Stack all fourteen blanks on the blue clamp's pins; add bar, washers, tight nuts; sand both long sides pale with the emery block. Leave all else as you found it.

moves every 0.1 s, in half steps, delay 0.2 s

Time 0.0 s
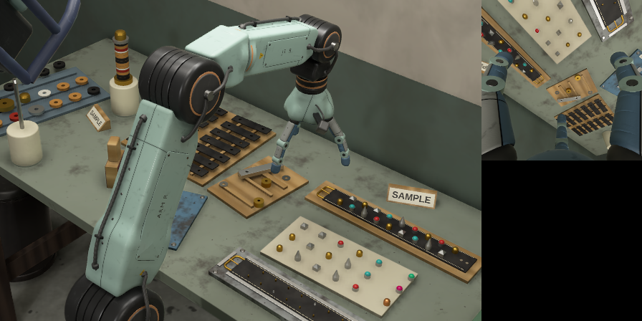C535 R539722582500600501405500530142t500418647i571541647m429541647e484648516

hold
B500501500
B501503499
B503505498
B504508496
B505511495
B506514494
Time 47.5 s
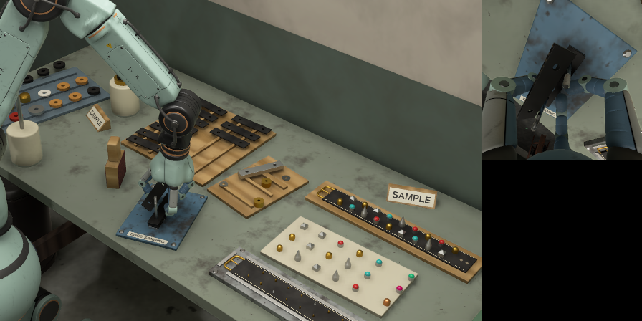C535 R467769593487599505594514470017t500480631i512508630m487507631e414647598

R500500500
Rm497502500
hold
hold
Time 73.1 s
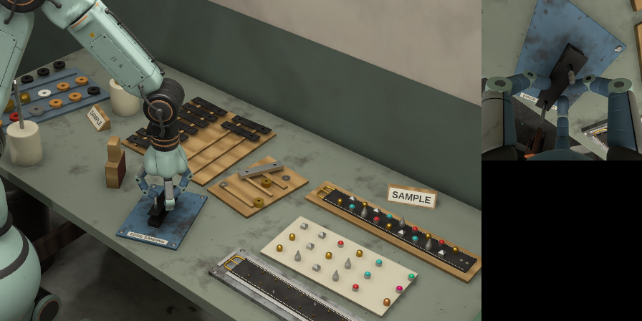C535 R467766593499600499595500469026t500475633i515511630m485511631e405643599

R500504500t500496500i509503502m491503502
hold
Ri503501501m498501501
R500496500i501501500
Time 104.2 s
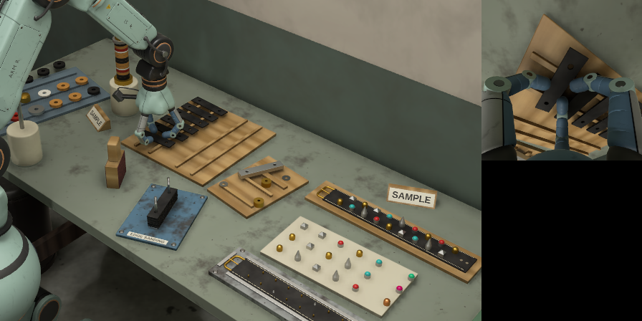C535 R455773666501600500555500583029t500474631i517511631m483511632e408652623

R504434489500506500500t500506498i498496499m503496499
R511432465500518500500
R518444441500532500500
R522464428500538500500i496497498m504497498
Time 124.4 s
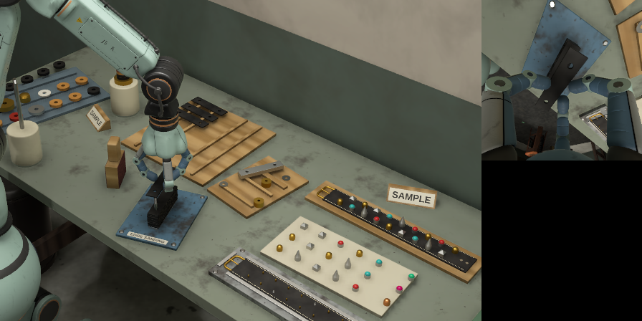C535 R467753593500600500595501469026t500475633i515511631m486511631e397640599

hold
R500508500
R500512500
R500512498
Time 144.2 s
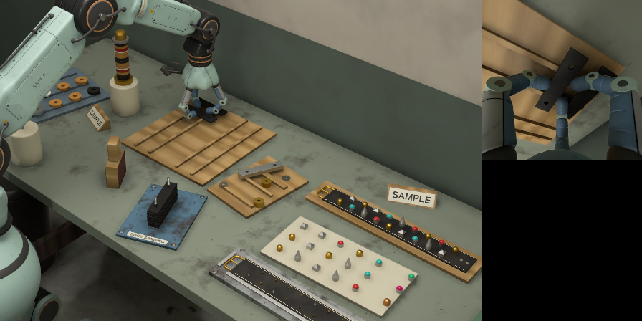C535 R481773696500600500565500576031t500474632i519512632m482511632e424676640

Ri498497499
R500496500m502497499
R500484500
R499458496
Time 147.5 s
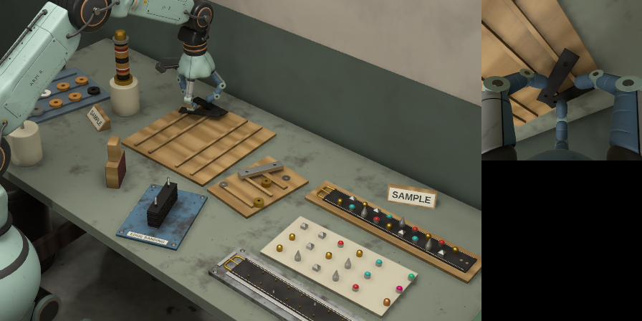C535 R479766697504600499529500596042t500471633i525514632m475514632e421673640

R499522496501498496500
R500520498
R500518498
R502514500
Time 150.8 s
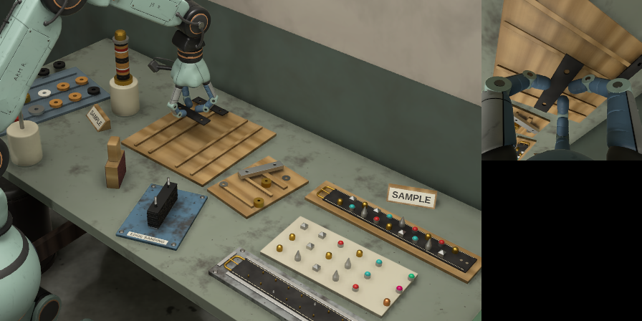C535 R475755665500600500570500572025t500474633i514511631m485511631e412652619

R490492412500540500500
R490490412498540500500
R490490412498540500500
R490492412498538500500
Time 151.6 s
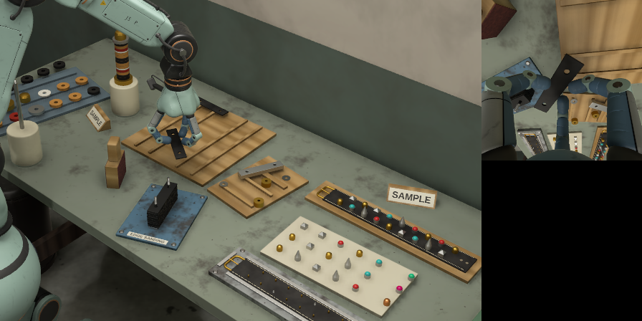C535 R471752627500600500598500521025t500474633i514511631m485511631e401643605

R490500414498538500500
R490502414498538500500
R489504417498536500500
R490504424500534500500
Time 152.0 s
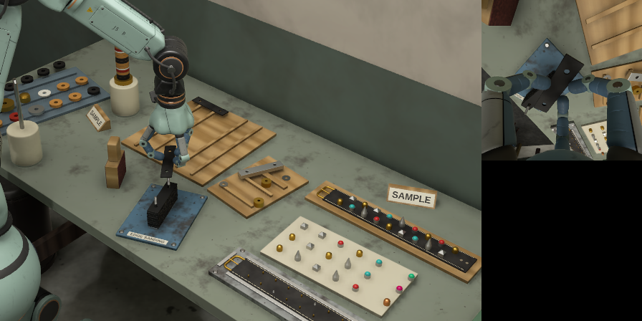C535 R469752610500600500600500495025t500474633i514511631m485511631e398641601

R494504442500526500500
R497502468498514500500
hold
hold
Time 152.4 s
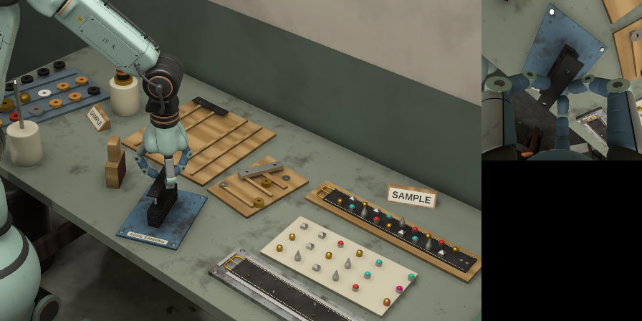C535 R467753594500600501596500471025t500474633i514511631m485511631e397640599

R502506508498498500500
R503512514
R502510512500498500500
hold
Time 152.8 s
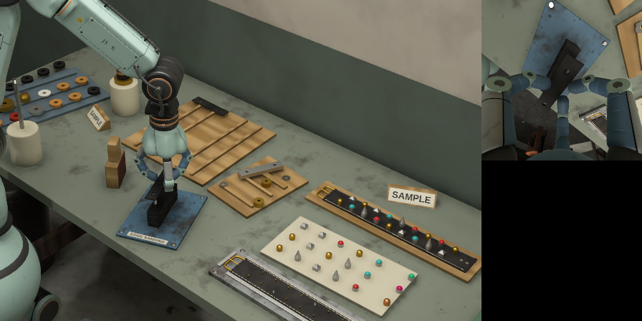C535 R467753594500600500595500469025t500474633i514511631m485511631e397640599

R500500500
hold
hold
R500502500
R502506500
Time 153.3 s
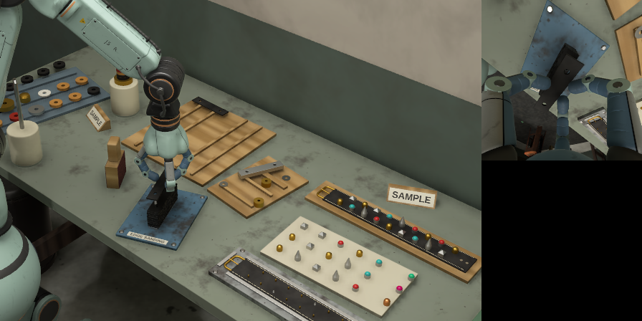C535 R468754595500600500595500470025t500474633i514511631m485511631e398641599

R502512500
R500514500
R500520500
R500526500t500505498
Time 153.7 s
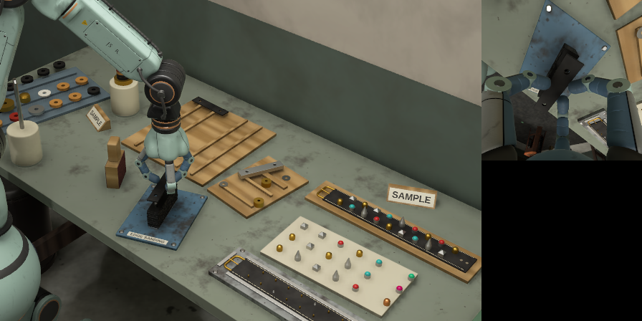C535 R468756595500600500595500470025t500474633i514511631m486511631e399641599

R500524500t500503498i502498499m498498500
R500520500t500499500i507501501m493501501
Rt500497500i510503502m490503502
Rt500497500i510504502m490504502
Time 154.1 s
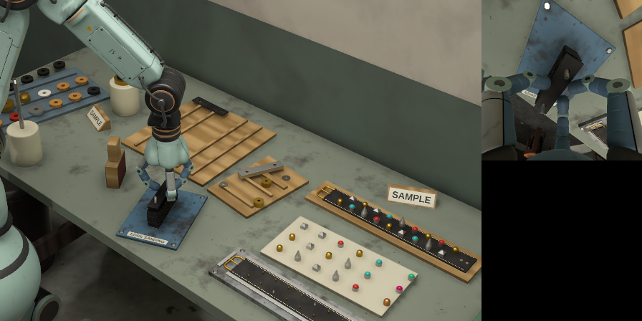C535 R468761595500600500595500470025t500474633i515511631m485511631e402642599

Ri506503501m494503501
hold
R500496500
R500468500
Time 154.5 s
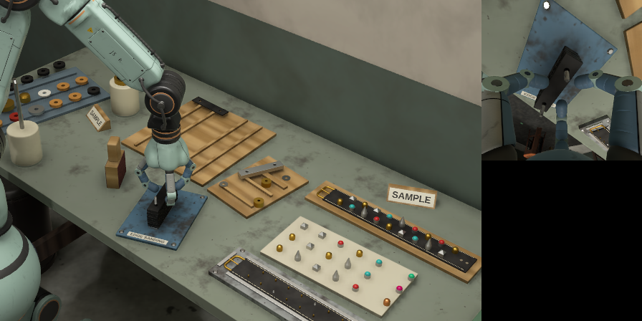C535 R468762595500600500595500470041t500471633i525514633m475514633e403642599

R501440506500498500500
R506444540500488500500
R514466579500476500500
R521486602500470500500m501500500
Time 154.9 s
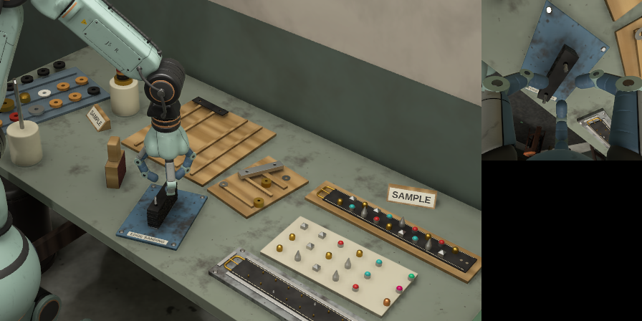C535 R468753596500600500596500471042t500471633i525514633m475514633e399641599

R520500608500470500500
R520506608502470500500
R520508608502468500500
R520510608502468500500
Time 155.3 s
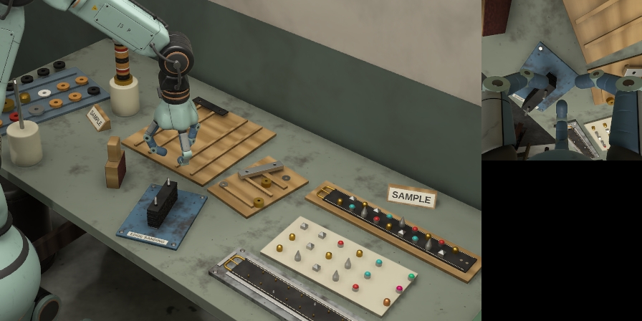C535 R472751618500600499600500493042t500471633i525514633m475514633e400642603

R520512608502470500500
R520512606502470500500
R519512610502468502500
R520512608502468500500
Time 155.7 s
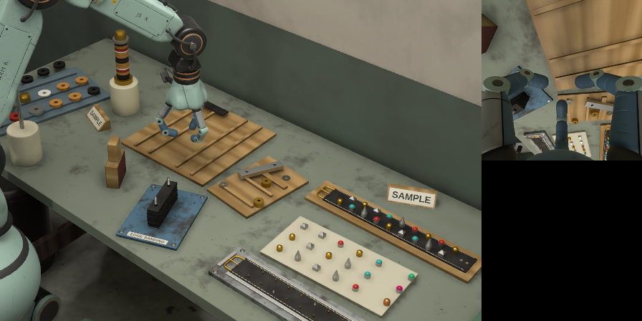C535 R476753642500600499599500516042t500471633i525514633m475514633e407646610

R520512608502468500500
R520510608502468500500
R520512606502470500500
R520514606502470500500
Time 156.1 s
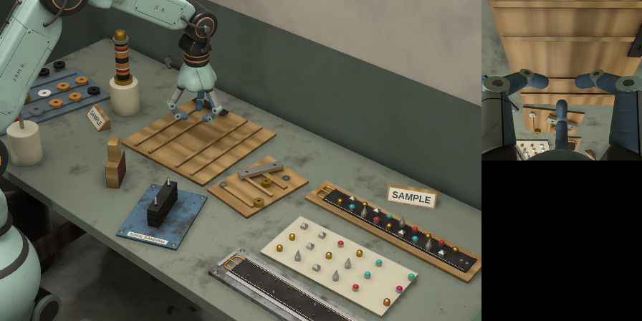C535 R481755669500600499590500543042t500471633i525514633m475514633e417657623

R520516608502468500500
R519524604502468500500
R517534603502466500500
R515540581502472500500
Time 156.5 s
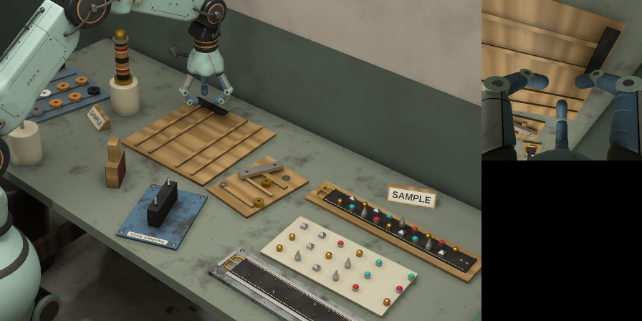C535 R485758689500600499580501560042t500471633i525514633m475514633e422668633

R511540555502478500500
R506526527
hold
hold
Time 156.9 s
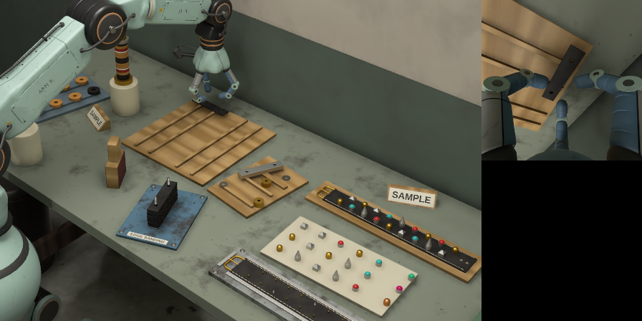C535 R487766705499600499567501574042t500471633i525514633m475514633e428685644

hold
R502512500500498500500
R504522499
R504524499
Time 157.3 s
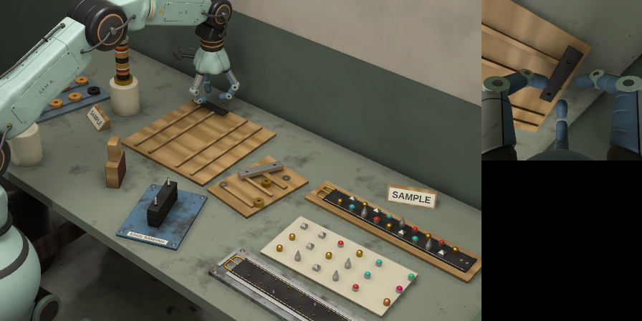C535 R487767705500600500567500574042t500471633i525514633m475514633e428686644

R502518500
R500514500
R500512500
hold
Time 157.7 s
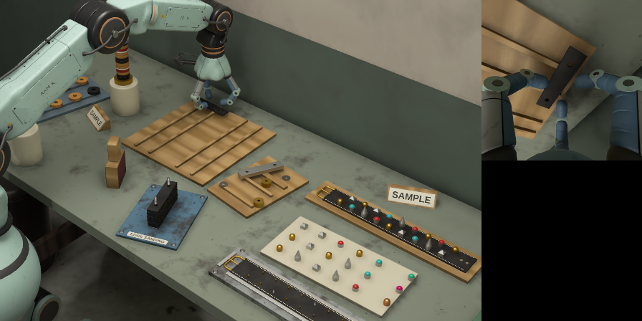C535 R488771705500600500566500575042t500471633i525514633m475514633e429688645

hold
Rt500506500i495497500m505497500
Ri491495500m508495500
Ri495498500m504497500
Rt500499500i499499500m500499500
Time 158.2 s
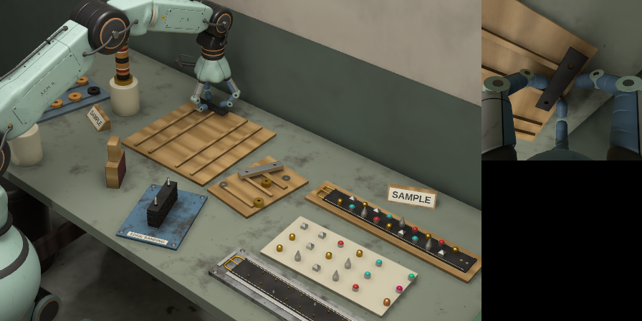C535 R488772705500600500566500575040t500472633i524514633m476514632e429688645

R500502500t500501498i499498498m501498498
Rt500503498i497497497m503497497
hold
Rt500504499i497497498m503497499
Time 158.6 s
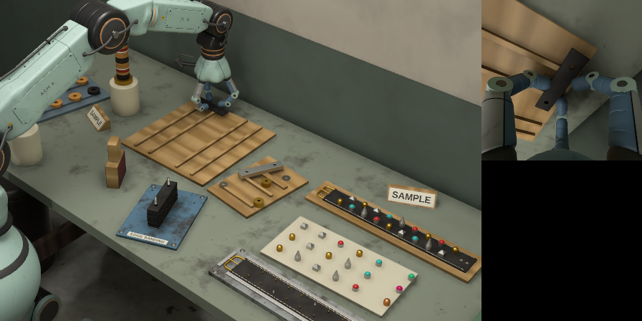C535 R488772705500600500566500575032t500475633i520512633m480512632e429688645

hold
hold
R500500500i498496499
R500498500
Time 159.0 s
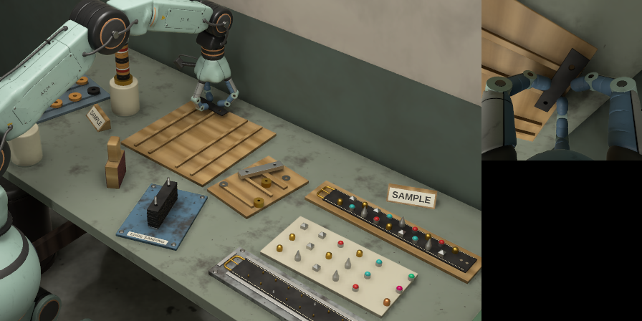C535 R488772705500600500566500575030t500475632i519512632m482511632e429688645

R500498500
R500496500t500505497i498496498m501496498
R500488500
R500482500
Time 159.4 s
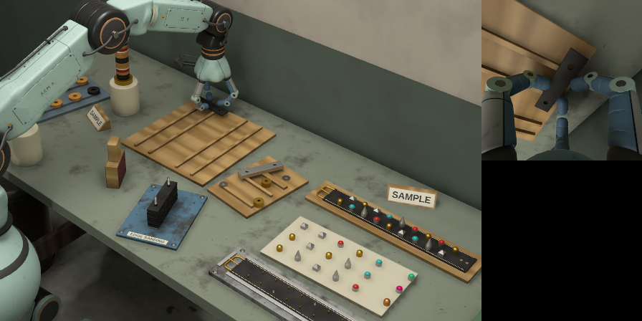C535 R488772705500600500566500575029t500475633i519511632m483511632e429688645

R500486500
hold
hold
Ri499497499m500495499
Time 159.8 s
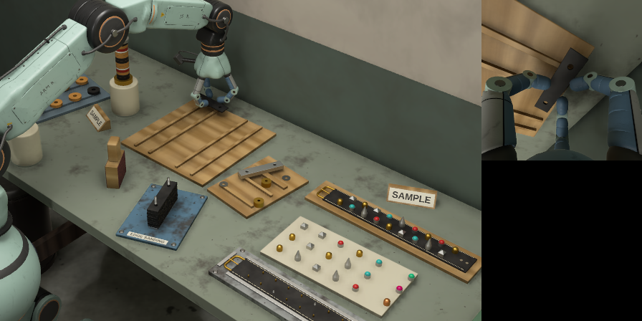C535 R488769705500600500566500575029t500475633i518510632m483511631e429687645

R500496498
R498470492500502500500
R498444480500506500500
R492442451500514500500
R483458420500524500500
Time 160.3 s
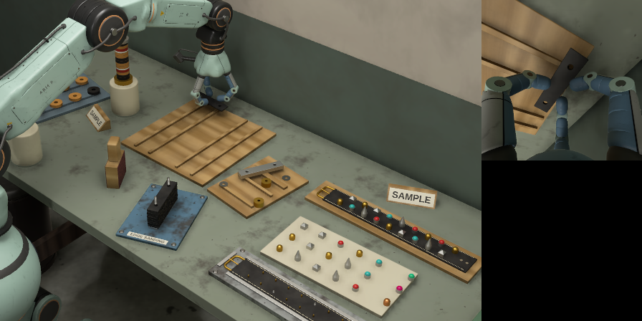C535 R488767704500600500567500575029t500474633i518510632m483511631e428685644

R480472402498530500500
R481484396498532500500
R480490394498532500500
R481490396498530500500
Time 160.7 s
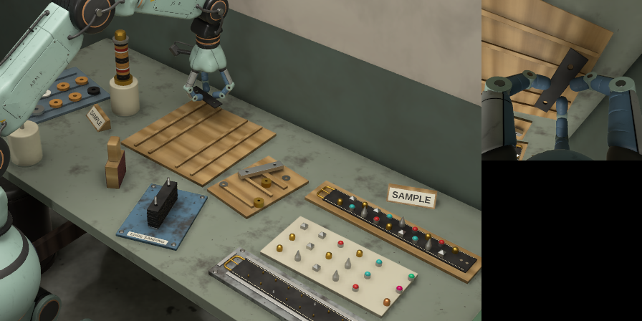C535 R485757689500600500578500563029t500474633i518510632m483511631e423669634

R481490396500532500500
R481490396500532500500
R479490396498532500500
R479490396498530502500
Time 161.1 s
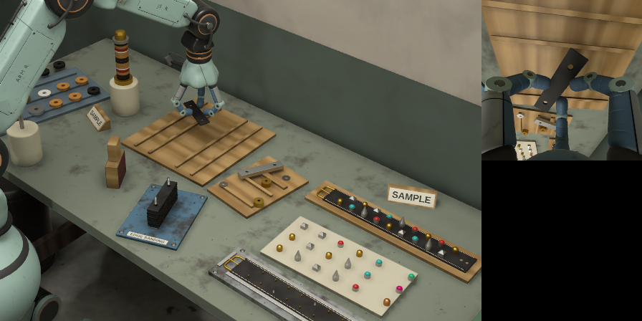C535 R481755665501600501591499542029t500474633i518510632m483511631e416656622

R480490394498532502500
R480490394498532500500
R480490394498532500500
R481492396498532500500
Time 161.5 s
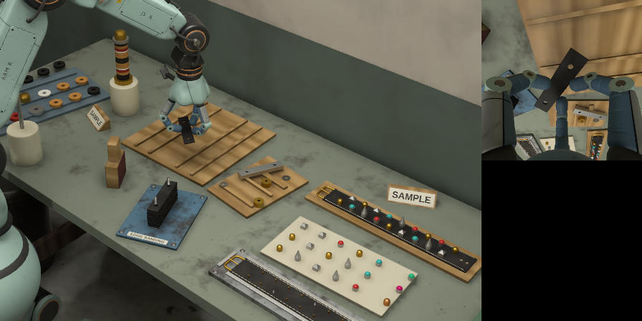C535 R476753642500600501598500520029t500474633i518510632m483511631e408647611

R481496396498532500500
R480498394498532500500
R480500394498530500500
R481504398498530500500
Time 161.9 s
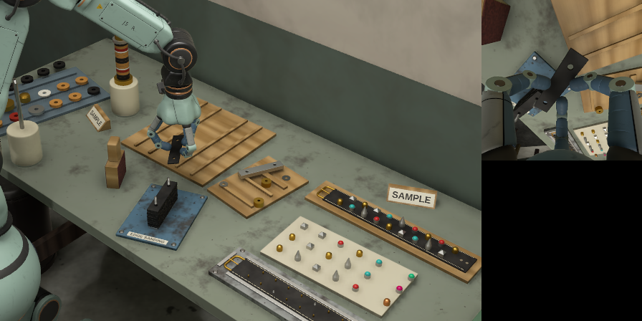C535 R472752619500600501600500495029t500474633i518510632m483511631e401642604

R484506413498526500500
R488504433498520500500
R493502465498510500500
R498502488
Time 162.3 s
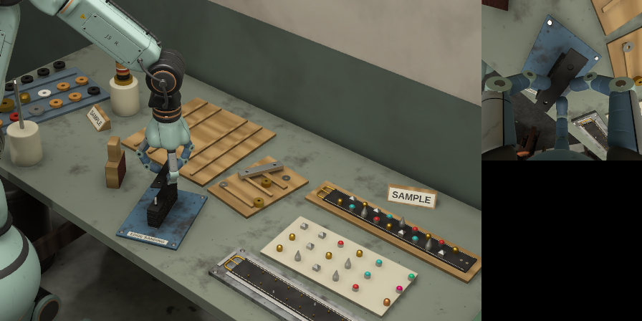C535 R468752598500600501596500474029t500474633i518510632m483511631e397640599

hold
hold
R500506502500498500500
R500512502500496500500
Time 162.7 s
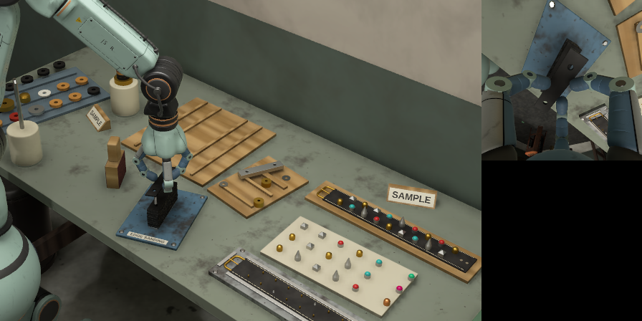C535 R467753593500600500595500469029t500474633i518510632m483511631e397640599

R500512502500496500500
R500510500
R500512500
R500514500
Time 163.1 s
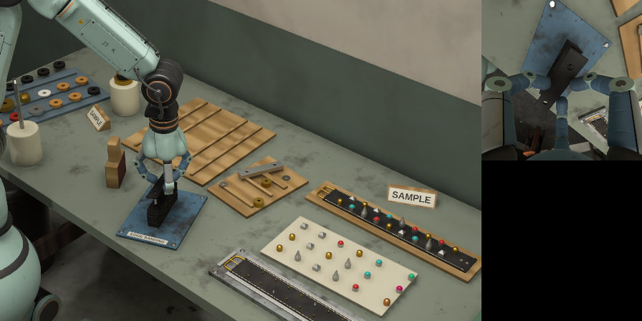C535 R467755593500600500596500471029t500474633i518510632m483511631e398640599

R500518500
R500522500t500505497i500498500m500497500
R500522500t500502499i500499500m500499500
R500516500t500499500i501501500m499501500
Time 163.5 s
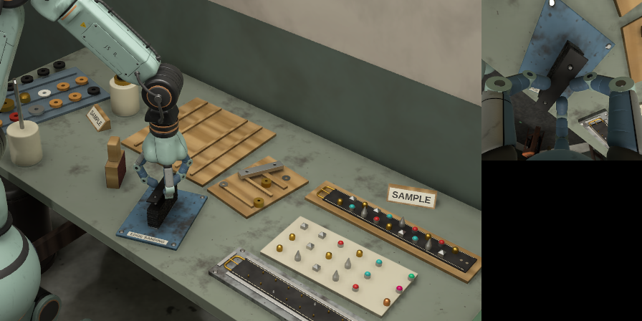C535 R467758593500600500596500472029t500474633i518510632m483511631e401641599

R500508500t500496500i503502500m497502500
Rt500494500i505503500m495503500
Rt500497500m495503500
Ri504502501m496502501
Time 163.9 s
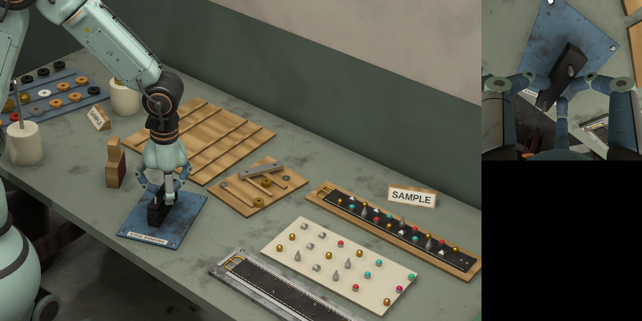C535 R467761593500600500596500471031t500473633i519511632m482511631e402642599

R500496500t500502500i502501501
R500470500t500499501i498499500m501499500
R507446503500502500500t500502500i501500500m499500501
R529450521500512500500i501500500
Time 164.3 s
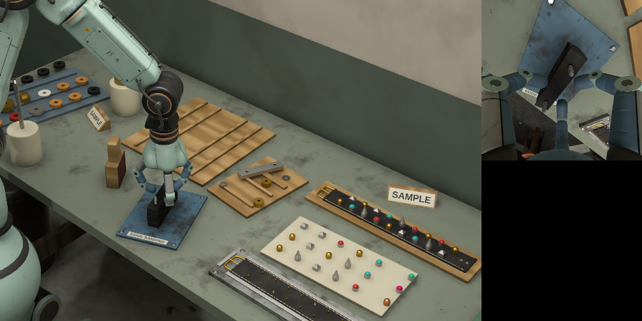C535 R467761593500600500596500471041t500470633i524514633m477514632e402642599

R555468540500524500500i501501500
R574488550498530502500m499500500
R581500555500534500500
R581510557500536500500
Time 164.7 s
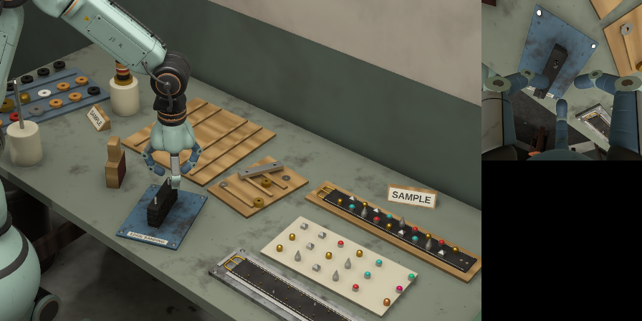C535 R473751598500600500593500463040t500472633i524514633m476514633e401641599

R579514557500536500500
R581516557500534498500
R581518557502534498500
R577522556502534498500
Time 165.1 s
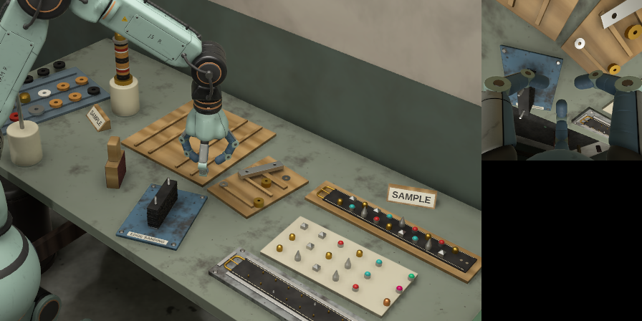C535 R490752610499600499580501440040t500472633i524514633m476514633e416649603

R576526554500536498500
R574532552500536498500
R569538547502534498500
R553540538502528498500
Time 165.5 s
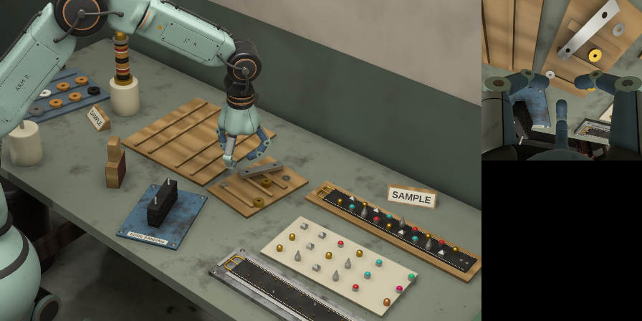C535 R510757623499600499559500419040t500472633i524514633m476514633e434664609

R538538527502522498500
R519524512500512498500
hold
hold
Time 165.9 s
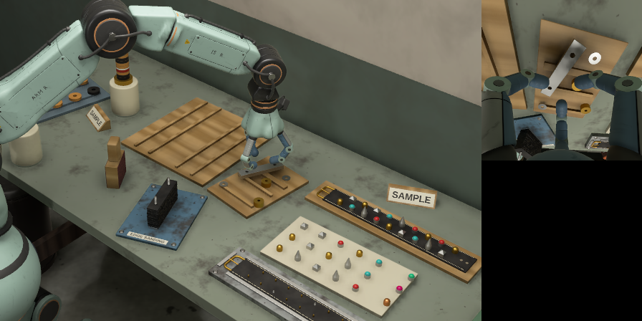C535 R520765631499600500542500409040t500472633i524514633m476514633e441674612

R500500500502500500500
hold
hold
R500512498
